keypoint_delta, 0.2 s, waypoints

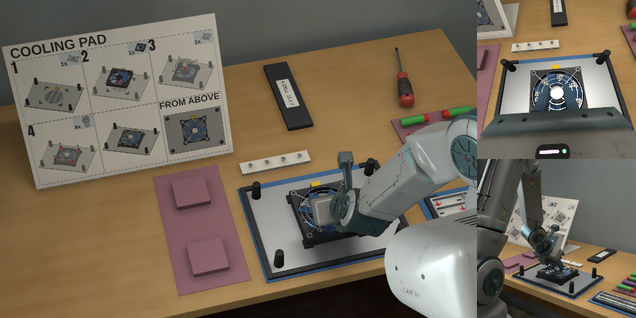R 165 1129 825, -16 75 64, 97 0 24, 26. Base. Camera 1181, -1 77 64, 100 1 0

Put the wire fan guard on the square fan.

R500500501487502495514502501 B500500500
